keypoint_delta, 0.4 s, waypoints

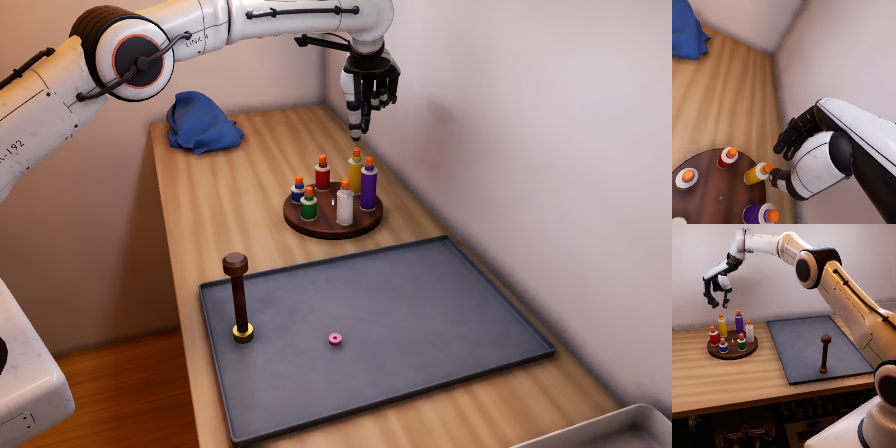R 50 424 1069, 0 100 -1, 17 2 99, 23, tips 21 44 176, 33 89 178, 9 89 178, -14 57 94, -30 56 84. Base. Camera 603, 0 53 85, 100 -1 0

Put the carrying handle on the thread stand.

R500500500494499463506500536t500458503i496542503m498473457r500500500l500500500 B500500500
